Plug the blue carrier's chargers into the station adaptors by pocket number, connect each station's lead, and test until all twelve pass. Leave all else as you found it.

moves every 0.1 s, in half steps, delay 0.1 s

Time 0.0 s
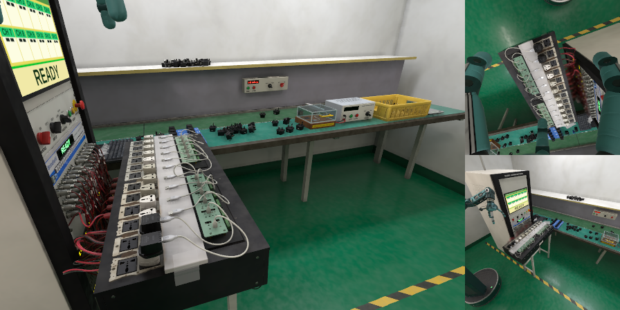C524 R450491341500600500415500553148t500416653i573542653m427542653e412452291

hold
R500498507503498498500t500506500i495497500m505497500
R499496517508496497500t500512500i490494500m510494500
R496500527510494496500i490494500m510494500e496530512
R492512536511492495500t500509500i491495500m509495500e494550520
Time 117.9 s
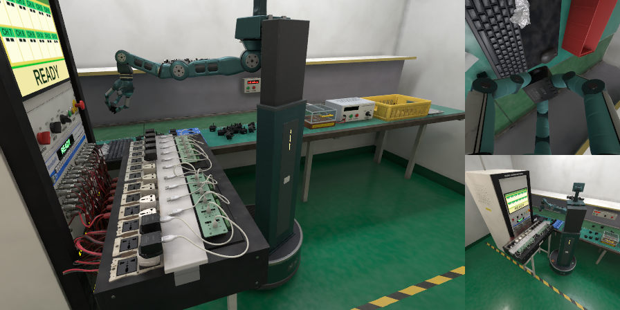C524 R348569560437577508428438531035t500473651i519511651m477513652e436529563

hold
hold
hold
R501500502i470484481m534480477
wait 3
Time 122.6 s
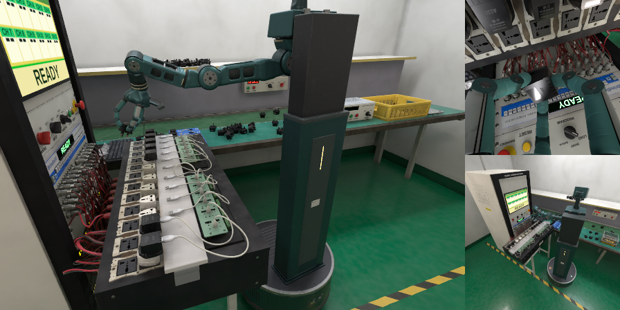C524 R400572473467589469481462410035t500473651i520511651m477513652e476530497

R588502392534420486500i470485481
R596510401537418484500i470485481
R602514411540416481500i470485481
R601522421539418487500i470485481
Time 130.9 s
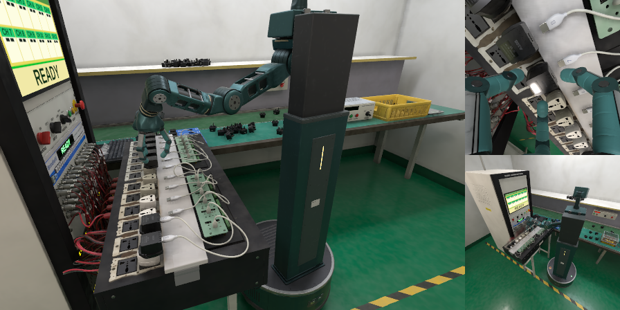C524 R427585446494600498572503431059t500462652i533519652m467519652e492545475

R463458528479548492500
R445462537467564497500
R430466547458578505500
R421470555455584512500
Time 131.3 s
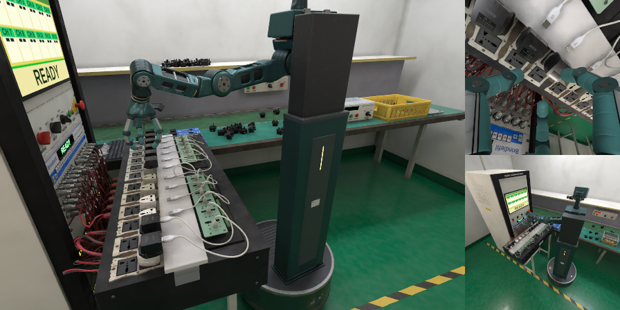C524 R416577452491597479536483408059t500462652i533519652m467519652e483530482

R417472567455588515500
R419474578458590515500
R425478591463592512500
R429484600463592509500
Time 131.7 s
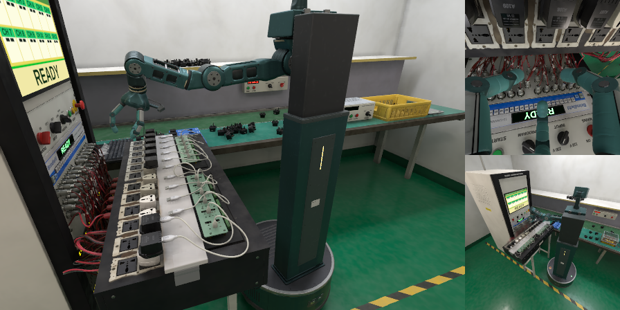C524 R398571468461586466477455414060t500462652i533519652m467519652e477529496

R440488603468584506500
R454494596473574503500
R468496573481554503500
R481498545488534503500
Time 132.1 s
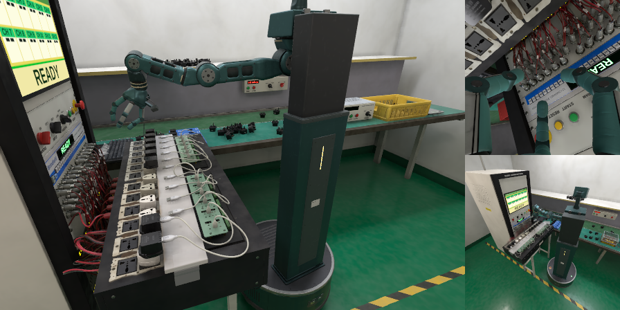C524 R387570488442578475441439447060t500462652i533519652m467519652e473528507

R492498521496516500500
hold
R500500500500500500500
hold
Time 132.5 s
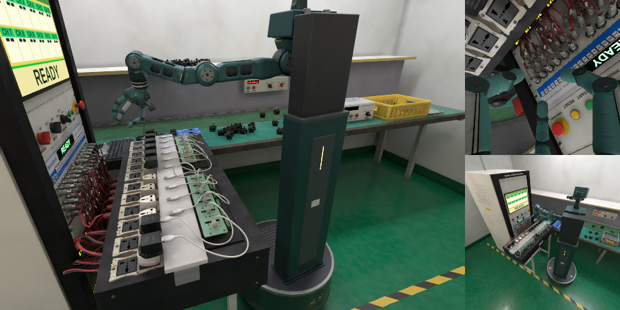C524 R386569491440577478437438453060t500462652i533519652m467519652e473528508

hold
B501500500
B508500500
B521500501
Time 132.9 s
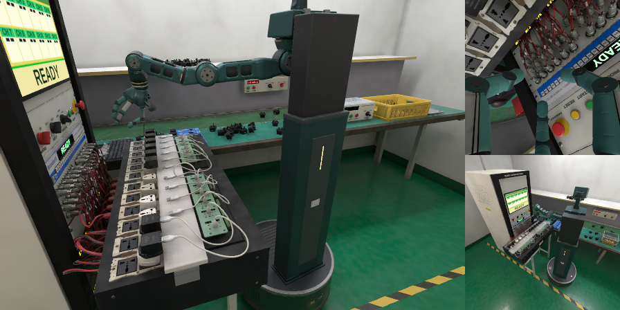C524 R386569491440577478437438453060t500462652i533519652m467519652e472528510

B536500502
R495502510 B549500503
B557500504
B560500504
